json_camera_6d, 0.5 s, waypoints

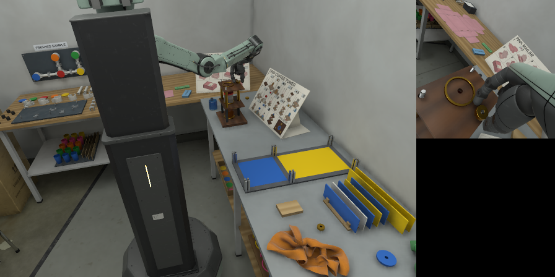R 181 -352 1669, 7 84 54, -51 -44 74, 3, tips 2 40 149, 39 70 150, 8 54 85, -13 50 74. Base. Camera 885, -7 -84 -54
{"arm": {"position": [0.181, -0.352, 1.669], "rotation": [-0.856, 0.328, -0.399, -0.512, -0.436, 0.740], "gripper": 0.003, "thumb": [0.002, 0.040, 0.149], "index": [0.039, 0.070, 0.150], "middle": [0.008, 0.054, 0.085], "ring": [-0.013, 0.050, 0.074]}, "base": [0.000, 0.000, 0.000]}

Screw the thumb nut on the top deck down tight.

{"arm": {"position": [0.181, -0.352, 1.669], "rotation": [-0.857, 0.328, -0.399, -0.512, -0.436, 0.740], "gripper": 0.000, "thumb": [0.014, 0.044, 0.148], "index": [0.030, 0.064, 0.148], "middle": [0.008, 0.054, 0.084], "ring": [-0.013, 0.050, 0.074]}, "base": [0.000, 0.000, 0.000]}
